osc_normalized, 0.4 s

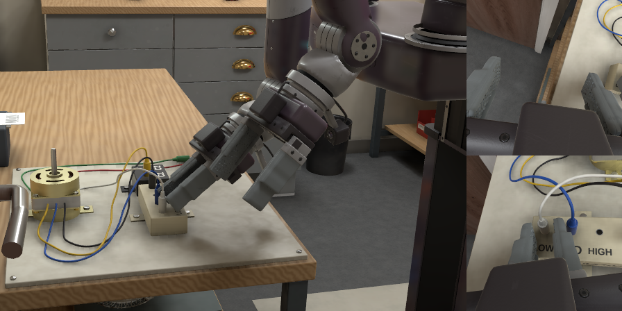R 433 86 53, 79 18 -59, 22 -98 0, 22. L 378 244 134, 63 10 -77, 16 -99 0, 94. Base. Camera 606 1031 459, -25 -91 -33, -97 25 4

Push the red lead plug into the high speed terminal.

[-0.131, -0.076, 0.067, -0.117, 0.314, 0.249, 0.53, 0.000, 0.000, 0.000, 0.000, 0.000, 0.000, -1.00, 0.000, 0.000, 0.000]
